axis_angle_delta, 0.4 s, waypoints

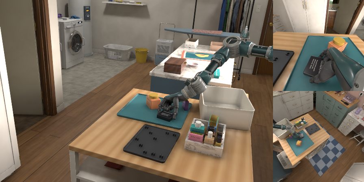R 371 -677 21, 57 1 -82, 1 -100 0, 51, tips 15 -2 125, 15 85 126, 6 44 74, -10 40 66, -21 39 59. Base. Camera 1447 -127 618, -77 -53 -37, -58 81 4

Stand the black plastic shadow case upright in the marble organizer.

position: 0.0 0.0 0.3; gripper: 3.3; thumb: 0.1 3.2 -0.1; index: 0.3 -3.0 -0.5; middle: 0.0 0.0 -0.5; ring: 0.0 0.0 -0.5; little: 0.1 0.1 -0.4
base: 0.0 0.0 0.0
